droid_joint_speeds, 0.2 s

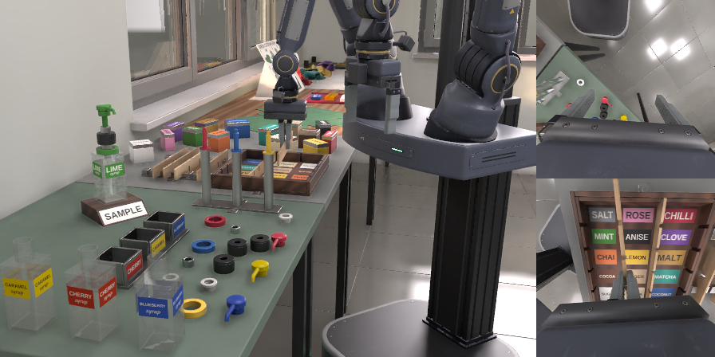R joints -28 38 -45 135 25 14 95, 309 -246 99, 0 0 -100, 78 -62 0, 4. L joints -4 16 -2 109 -23 58 15, 409 238 259, 0 0 -100, 0 100 0, 110. Torso joints 530. Base. Camera 1135 1141 495, -46 -84 -29, -87 49 0

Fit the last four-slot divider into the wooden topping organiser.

[0.30, 0.19, 0.43, 0.09, 0.28, -0.39, 0.07, 1.00, 0.00, 0.00, 0.00, 0.00, 0.00, 0.00, 0.00, 0.00, 0.000, 0.000, 0.000, 0.00]
